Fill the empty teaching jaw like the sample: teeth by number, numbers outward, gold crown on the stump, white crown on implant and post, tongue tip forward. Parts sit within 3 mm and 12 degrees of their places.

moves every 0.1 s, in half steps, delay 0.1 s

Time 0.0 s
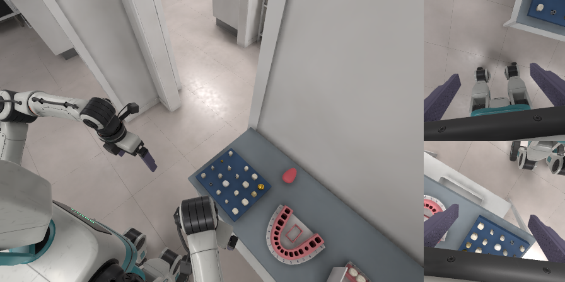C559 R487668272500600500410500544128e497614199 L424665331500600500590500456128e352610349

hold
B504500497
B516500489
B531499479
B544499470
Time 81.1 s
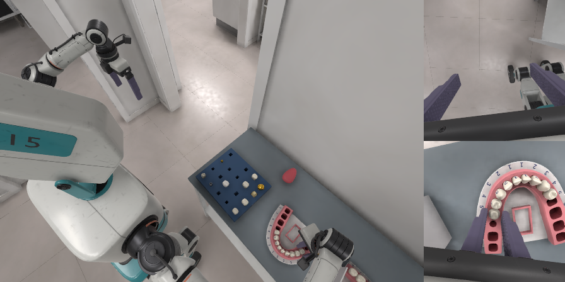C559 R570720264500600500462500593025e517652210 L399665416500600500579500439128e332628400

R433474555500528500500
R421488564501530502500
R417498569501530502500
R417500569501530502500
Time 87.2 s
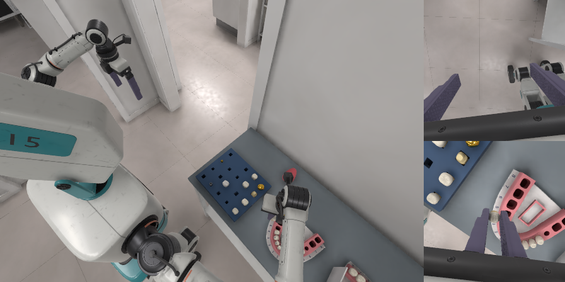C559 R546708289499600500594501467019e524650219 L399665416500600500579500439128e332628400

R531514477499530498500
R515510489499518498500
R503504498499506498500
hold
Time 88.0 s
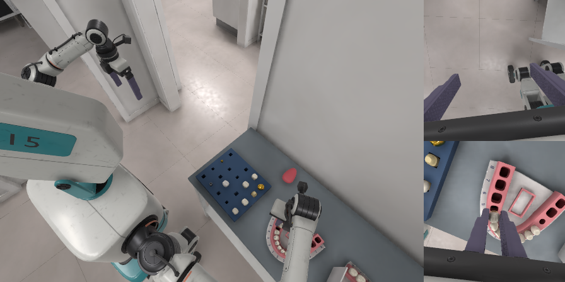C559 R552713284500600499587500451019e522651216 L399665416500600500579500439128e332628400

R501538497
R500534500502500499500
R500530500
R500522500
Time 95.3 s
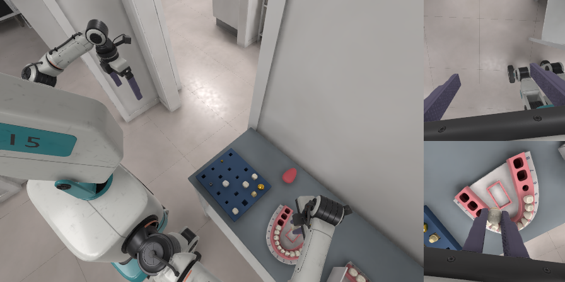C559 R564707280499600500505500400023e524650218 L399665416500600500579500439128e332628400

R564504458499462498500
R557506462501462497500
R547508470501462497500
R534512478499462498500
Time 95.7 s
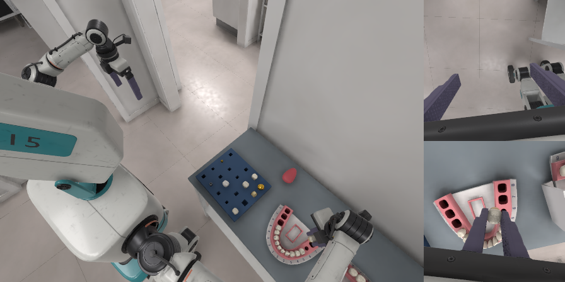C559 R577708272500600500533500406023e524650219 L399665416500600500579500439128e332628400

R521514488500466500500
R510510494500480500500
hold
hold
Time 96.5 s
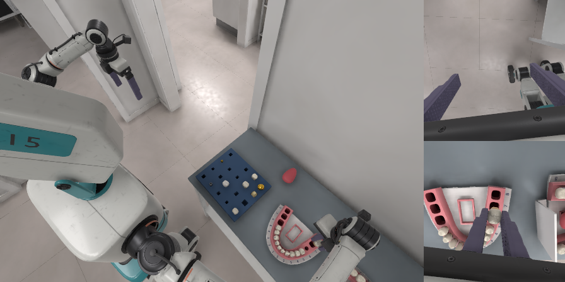C559 R581713269500600500551500414023e525651220 L399665416500600500579500439128e332628401

R499538498
R499536498
R498530501
R498522501
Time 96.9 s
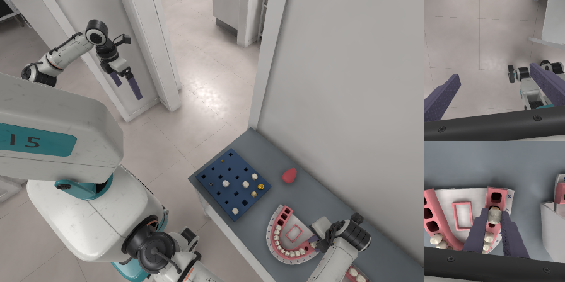C559 R581721269500600500551500414023e524652219 L399665416500600500579500439128e332628401

R499516498
hold
hold
R497502499498500501510
R497502499498500501506
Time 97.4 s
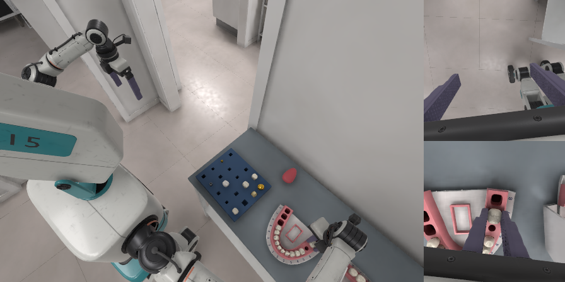C559 R581724269500600501551500414023e524652219 L399665416500600500579500439128e332628401

hold
hold
hold
hold
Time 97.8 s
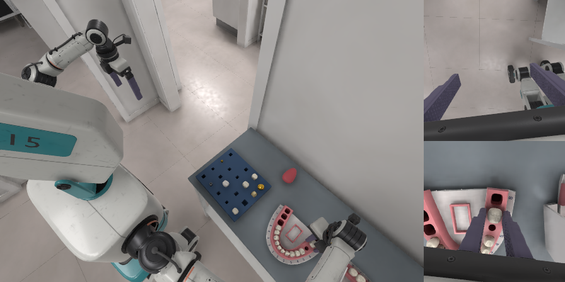C559 R580724269500600500551500414029e524652220 L399665416500600500579500439128e332628401

R501496502
R501476502500498500500
R496456505500492500500
R474454527500472500500
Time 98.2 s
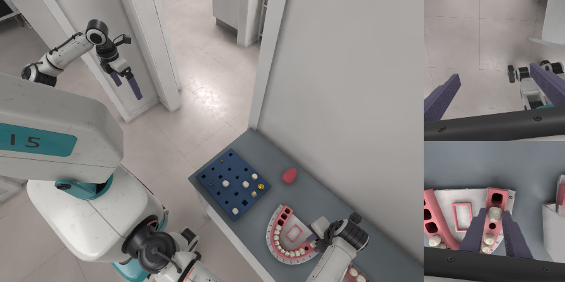C559 R580721269500600500552500415029e524652220 L399665416500600500579500439128e332628401

R449466552500454500500
R435482568500446500500
R429494573501444502500
R426500575501444502500
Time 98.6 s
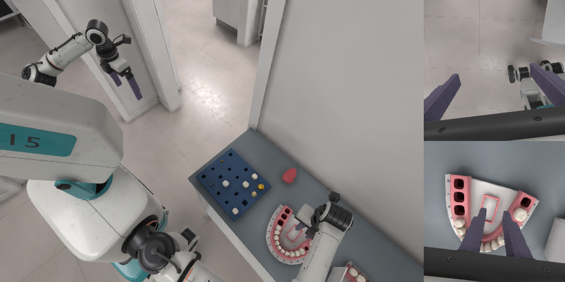C559 R569714281501600500578499438029e525651220 L399665416500600500579500439128e332628401

R424500576499444503500
R424500576499444503500
R426500575501444502500
R426500575501446502500e519496545
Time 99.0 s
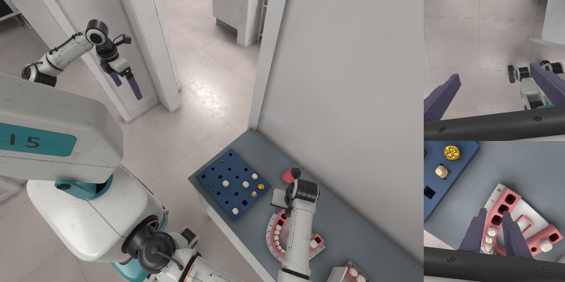C559 R552714298500600499597500477029e528652226 L399665416500600500579500439128e332628401

R424502576501446502500e519494553 Le499496498
R424502576501444502500
R428500574501444502500
R432502570501446502500
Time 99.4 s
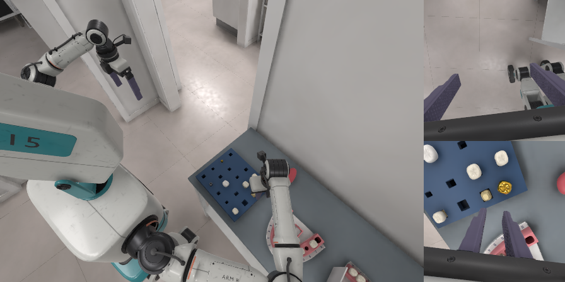C559 R536714315500600499598500519029e532651238 L399665416500600500579500439128e332628400

R438506561501446502500
R455510547501444502500
R470512531501448502500
R484508516502470499500
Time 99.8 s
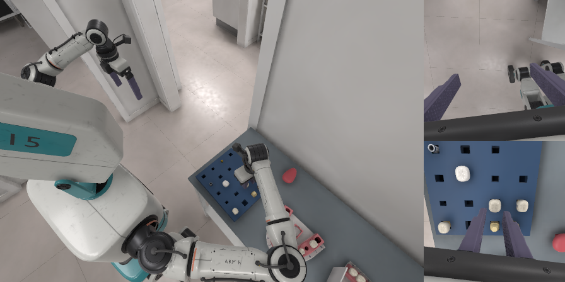C559 R524716327500600499581501558029e535652252 L399665416500600500579500439128e332628400

R496502505502490499500
hold
hold
R503516498501502502500
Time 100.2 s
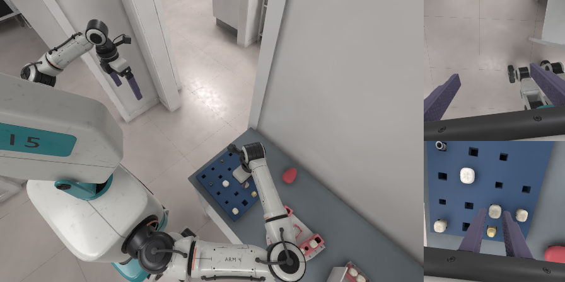C559 R523717328500600499576500566029e535653254 L399665416500600500579500439128e332628400

R505530497
R503530498e500502493
R502526499
R501520502
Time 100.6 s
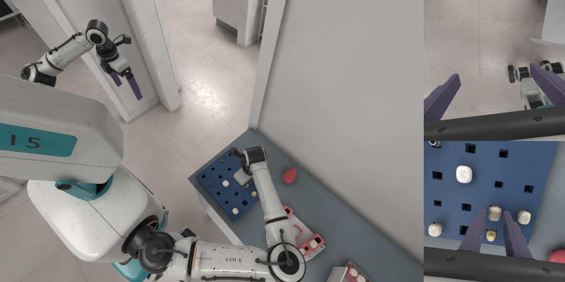C559 R524722328499600500576501565029e535654253 L399665416500600500579500439128e332628400

R501514502
R500508500
hold
hold
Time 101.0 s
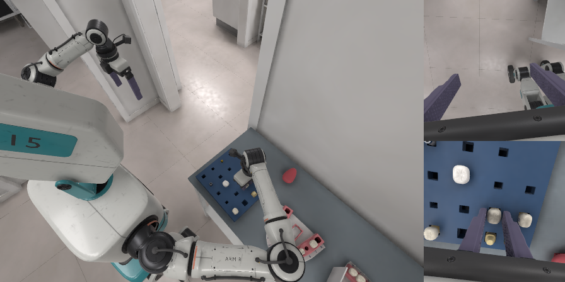C559 R524725328499600500576501565029e535654254 L399665416500600500579500439128e332628400

R500500500500500500489
hold
hold
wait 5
R500476500
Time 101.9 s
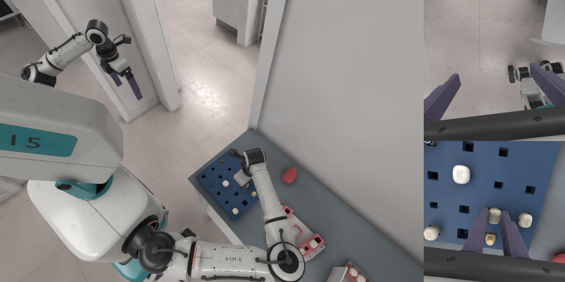C559 R524725328499600500576501565023e535654254 L399665416500600500579500439128e332628400

R500454500500502500500
R502444496500514500500
R507444492500526500500
R518452483500532500500
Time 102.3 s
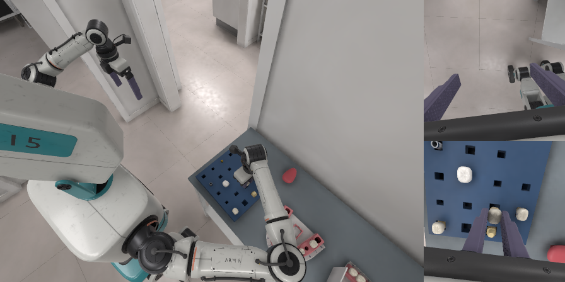C559 R524717328500600500579500561023e535652253 L399665416500600500579500439128e332628400

R529462474500534500500
R537476467500536500500
R541488460498536501500
R543496459498536501500
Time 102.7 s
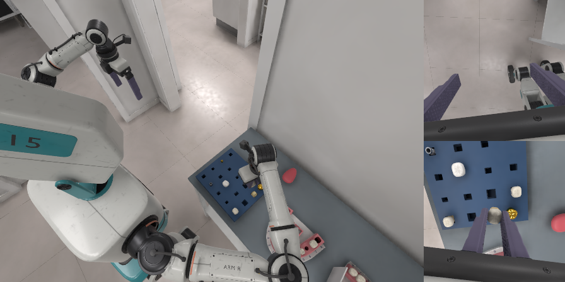C559 R530708322500600501592500539023e534650247 L399665416500600500579500439128e332628400

R543498459499536498500
R543500459499536498500
R543500459500536500500
R543502459500536500500
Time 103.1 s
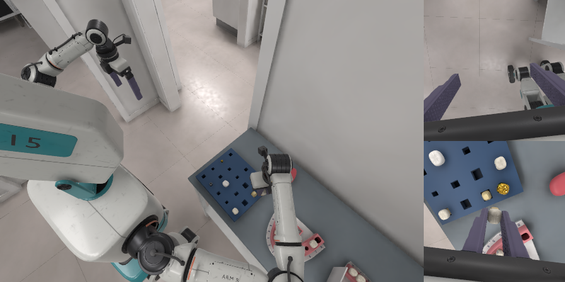C559 R539707313500600500599500512023e532650239 L399665416500600500579500439128e332628400

R543502459499536498500
R541500460499536498500
R541500460499536498500
R539504464500536500500
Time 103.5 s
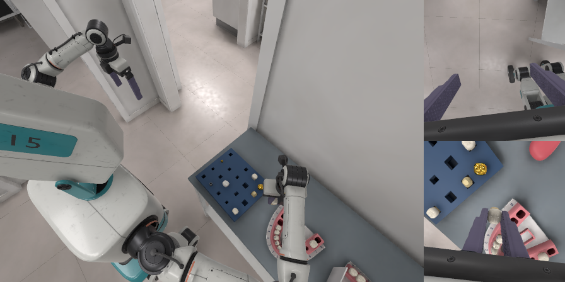C559 R548708304500600501599500484023e530650231 L399665416500600500579500439128e332628400

R535506468500536500500
R528506472497536499500
R524508477497536499500
R517512486500536500500
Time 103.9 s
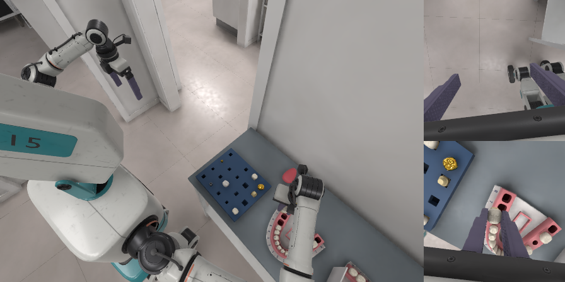C559 R556709297500600500590500457023e528651227 L399665416500600500579500439128e332628400

R510512490500532500500
R504506495500520500500
R502502499
hold
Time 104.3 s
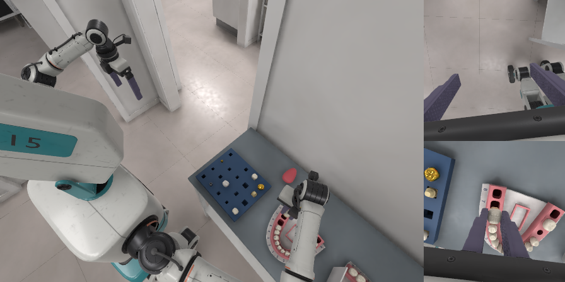C559 R559711294500600500578500438023e528651226 L399665416500600500579500439128e332628400

hold
R501516502
R503532501500498500500e501498497
R502538499
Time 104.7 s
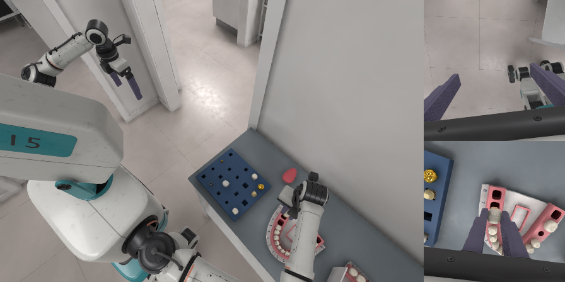C559 R559713294499600500578500438023e528652226 L399665416500600500579500439128e332628400

R500534500
R500532500
R500528500
R500522500
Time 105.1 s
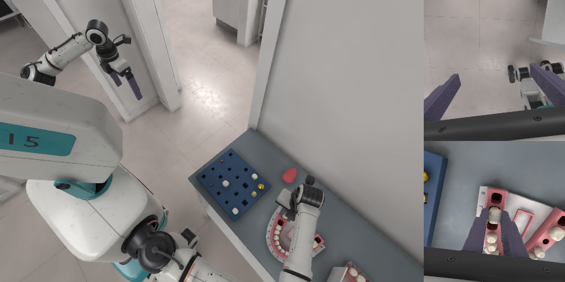C559 R559721294499600500579500438023e528652226 L399665416500600500579500439128e331627400

R500514500
R500506500
hold
hold
